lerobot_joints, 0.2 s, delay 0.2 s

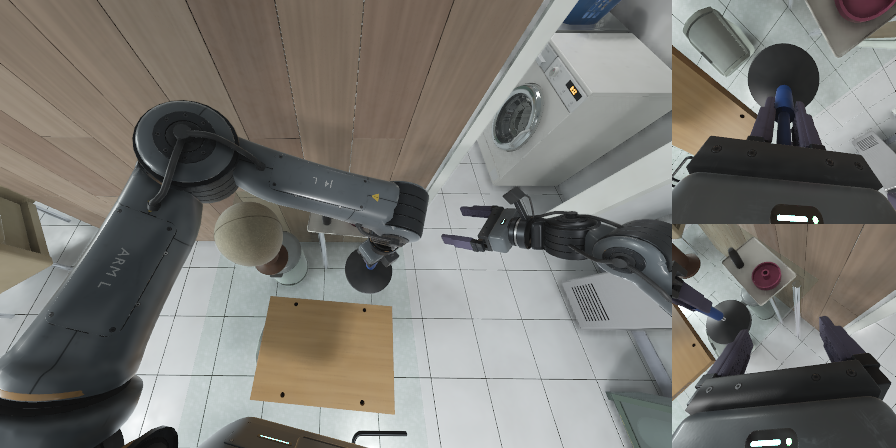R joints 81 71 -88 108 -43 14 -112, 529 -246 189, 34 62 -71, 88 -47 0, 94. L joints 102 -1 -111 94 -68 11 49, 418 -53 123, 0 0 -100, 70 -71 0, 27. Torso joints 743. Base. Head 12 64. Camera 220 12 714, 43 9 -90, 20 -98 0
{"right_j1.pos": 81.3, "right_j2.pos": 71.0, "right_j3.pos": -88.3, "right_j4.pos": 108.3, "right_j5.pos": -43.4, "right_j6.pos": 13.6, "right_j7.pos": -111.6, "right_grip.pos": 100, "left_j1.pos": 102.4, "left_j2.pos": -0.6, "left_j3.pos": -111.0, "left_j4.pos": 93.9, "left_j5.pos": -68.2, "left_j6.pos": 11.0, "left_j7.pos": 48.8, "left_grip.pos": 28, "t1.pos": 742.5, "forward.pos": 0.0, "left.pos": 0.0, "turn_left.pos": 0.0, "pan.pos": 11.6, "tilt.pos": 64.3}

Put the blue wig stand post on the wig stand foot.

{"right_j1.pos": 81.3, "right_j2.pos": 71.0, "right_j3.pos": -88.3, "right_j4.pos": 108.2, "right_j5.pos": -43.4, "right_j6.pos": 13.6, "right_j7.pos": -111.6, "right_grip.pos": 100, "left_j1.pos": 100.7, "left_j2.pos": -1.1, "left_j3.pos": -112.2, "left_j4.pos": 93.0, "left_j5.pos": -67.2, "left_j6.pos": 9.5, "left_j7.pos": 48.4, "left_grip.pos": 20, "t1.pos": 742.6, "forward.pos": 0.1, "left.pos": 0.0, "turn_left.pos": 0.0, "pan.pos": 11.6, "tilt.pos": 64.3}
